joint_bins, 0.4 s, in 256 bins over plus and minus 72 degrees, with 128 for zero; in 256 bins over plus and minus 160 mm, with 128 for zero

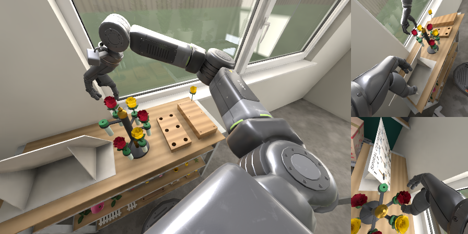R joints 97 32 -74 92 90 -73 12, 502 -42 321, -1 1 -100, 64 77 0, 56, tips 15 11 124, 24 82 125, 6 82 125, -10 41 65, -22 39 59. L joints 107 80 -62 118 116 -90 2, 314 299 402, 0 0 -100, -71 71 0, 46, tips 15 -16 124, 24 -77 125, 6 -78 125, -10 -40 66, -21 -39 59. Torso joints 377. Base. Head -35 47. Camera 58 -45 589, 56 -40 -73, -58 -82 0

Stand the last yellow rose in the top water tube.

128 135 131 125 131 124 121 164 128 126 128 128 130 128 128 130 128 128 128 128 128 128 128 128 128 128 128 128 128 128 124 128 128 128 128 128 128 128 128 128 128 128 128 128 128 128 128 128 128 128 128 128
